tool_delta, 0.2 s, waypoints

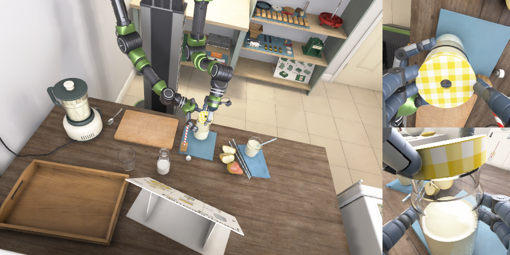R 173 923 765, 61 26 -75, -78 0 -63, 70, tips 0 -41 145, 12 46 147, -12 46 146. L 180 847 755, -12 99 4, -5 4 -100, 64, tips 0 41 145, 12 -40 146, -12 -40 146. Base. Camera 1010, 10 78 62, 99 -12 0

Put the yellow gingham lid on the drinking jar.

R500500500500500500485t500540487i500464493m500464493 L493498502500502500486t500459487i500533491m500534491 B500500500
